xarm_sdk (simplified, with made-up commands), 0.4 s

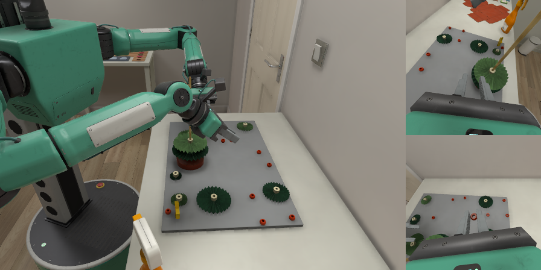R 728 -89 213, 61 47 -64, 61 -79 0, 17. L 595 80 140, 39 -66 -65, -86 -51 0, 28. Base. Camera 829 -668 591, -25 80 -55, 95 32 2
right.set_servo_cartesian([728.5, -89.1, 213.0, 179.8, -49.9, 37.8])
right.set_gripper_position(128)
left.set_servo_cartesian([595.3, 79.6, 140.0, 179.9, -49.8, -59.2])
left.set_gripper_position(218)
base.move(0.0, 0.0, 0.0)

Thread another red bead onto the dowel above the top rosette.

right.set_servo_cartesian([686.6, -63.9, 271.6, 179.8, -49.9, 43.0])
right.set_gripper_position(117)
left.set_servo_cartesian([673.2, 136.3, 142.6, 180.2, -50.0, -66.9])
base.move(0.1, -0.2, 0.0)
